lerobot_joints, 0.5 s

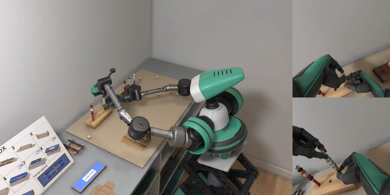R joints 107 -5 -93 53 43 -23 127, 719 259 75, 17 91 -37, 98 -18 1, 0, tips 15 37 125, 16 56 125, 6 45 63, -10 43 56, -22 42 51. L joints 127 46 -88 62 96 -68 35, 720 266 173, 6 -41 -91, -99 -15 0, 1, tips 15 -35 124, 16 -57 125, 7 -45 63, -10 -42 56, -22 -42 51. Torso joints 124. Base. Camera -311 1120 1092, 51 -63 -58, -78 -63 1
{"right_j1.pos": 107.0, "right_j2.pos": -5.1, "right_j3.pos": -92.7, "right_j4.pos": 52.6, "right_j5.pos": 43.4, "right_j6.pos": -22.6, "right_j7.pos": 127.3, "right_grip.pos": 0, "right_thumb_x.pos": 15.4, "right_thumb_y.pos": 36.8, "right_thumb_z.pos": 124.7, "right_index_x.pos": 16.1, "right_index_y.pos": 55.9, "right_index_z.pos": 125.3, "right_middle_x.pos": 6.4, "right_middle_y.pos": 44.8, "right_middle_z.pos": 63.0, "right_ring_x.pos": -9.9, "right_ring_y.pos": 42.5, "right_ring_z.pos": 56.1, "right_little_x.pos": -21.9, "right_little_y.pos": 42.0, "right_little_z.pos": 51.0, "left_j1.pos": 127.1, "left_j2.pos": 45.6, "left_j3.pos": -87.6, "left_j4.pos": 62.3, "left_j5.pos": 96.5, "left_j6.pos": -68.4, "left_j7.pos": 34.9, "left_grip.pos": 1, "left_thumb_x.pos": 15.2, "left_thumb_y.pos": -34.8, "left_thumb_z.pos": 124.0, "left_index_x.pos": 15.9, "left_index_y.pos": -57.3, "left_index_z.pos": 125.2, "left_middle_x.pos": 6.7, "left_middle_y.pos": -44.8, "left_middle_z.pos": 63.0, "left_ring_x.pos": -10.5, "left_ring_y.pos": -42.0, "left_ring_z.pos": 56.1, "left_little_x.pos": -22.0, "left_little_y.pos": -41.7, "left_little_z.pos": 51.0, "t1.pos": 123.8, "forward.pos": 0.0, "left.pos": 0.0, "turn_left.pos": 0.0}

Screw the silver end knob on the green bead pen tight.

{"right_j1.pos": 107.2, "right_j2.pos": -5.0, "right_j3.pos": -92.6, "right_j4.pos": 52.8, "right_j5.pos": 43.4, "right_j6.pos": -22.7, "right_j7.pos": 127.4, "right_grip.pos": 0, "right_thumb_x.pos": 15.9, "right_thumb_y.pos": 54.8, "right_thumb_z.pos": 118.4, "right_index_x.pos": 19.6, "right_index_y.pos": 38.3, "right_index_z.pos": 118.4, "right_middle_x.pos": 6.4, "right_middle_y.pos": 44.9, "right_middle_z.pos": 63.0, "right_ring_x.pos": -10.1, "right_ring_y.pos": 42.8, "right_ring_z.pos": 56.1, "right_little_x.pos": -21.4, "right_little_y.pos": 41.5, "right_little_z.pos": 51.2, "left_j1.pos": 133.0, "left_j2.pos": 46.5, "left_j3.pos": -95.8, "left_j4.pos": 71.7, "left_j5.pos": 85.4, "left_j6.pos": -68.8, "left_j7.pos": 61.8, "left_grip.pos": 3, "left_thumb_x.pos": 15.3, "left_thumb_y.pos": -33.5, "left_thumb_z.pos": 123.9, "left_index_x.pos": 15.9, "left_index_y.pos": -58.4, "left_index_z.pos": 125.1, "left_middle_x.pos": 6.6, "left_middle_y.pos": -44.9, "left_middle_z.pos": 62.9, "left_ring_x.pos": -10.7, "left_ring_y.pos": -42.2, "left_ring_z.pos": 56.0, "left_little_x.pos": -21.4, "left_little_y.pos": -41.3, "left_little_z.pos": 51.2, "t1.pos": 123.1, "forward.pos": 0.0, "left.pos": 0.0, "turn_left.pos": 0.0}
